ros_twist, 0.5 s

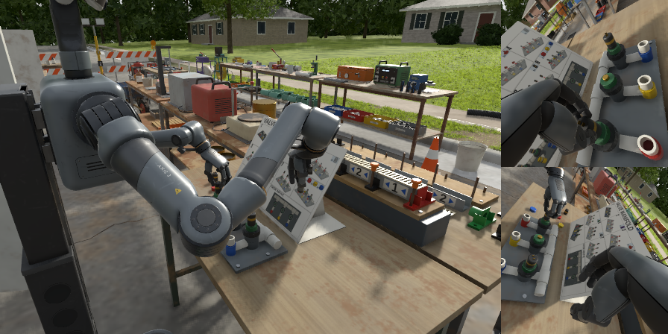R 524 -299 276, 0 0 -100, 42 91 0, 37, tips 16 20 123, 26 74 124, 6 74 125, -13 40 66. L 451 78 140, 1 0 -100, -61 79 -1, 18, tips 18 -29 123, 25 -64 124, 6 -65 124, -14 -43 56. Base. Camera -14 -903 665, 49 78 -39, 85 -53 0

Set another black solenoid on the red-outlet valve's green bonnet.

right_twist: {linear: {x: 0.000, y: 0.000, z: 0.000}, angular: {x: 0.00, y: 0.00, z: 0.00}}
right_gripper: {position: 0.038}
right_thumb: {thumb_x: 0.000, thumb_y: 0.000, thumb_z: 0.000}
right_index: {index_x: 0.000, index_y: 0.000, index_z: 0.000}
right_middle: {middle_x: 0.000, middle_y: 0.000, middle_z: 0.000}
right_ring: {ring_x: 0.000, ring_y: 0.000, ring_z: 0.000}
left_twist: {linear: {x: 0.003, y: 0.007, z: 0.002}, angular: {x: 0.01, y: -0.01, z: -2.05}}
left_gripper: {position: 0.004}
left_thumb: {thumb_x: -0.001, thumb_y: 0.002, thumb_z: 0.000}
left_index: {index_x: 0.000, index_y: 0.000, index_z: 0.000}
left_middle: {middle_x: 0.000, middle_y: 0.000, middle_z: 0.000}
left_ring: {ring_x: 0.000, ring_y: 0.000, ring_z: 0.000}
cmd_vel: {linear: {x: 0.000, y: 0.000}, angular: {z: -0.002}}
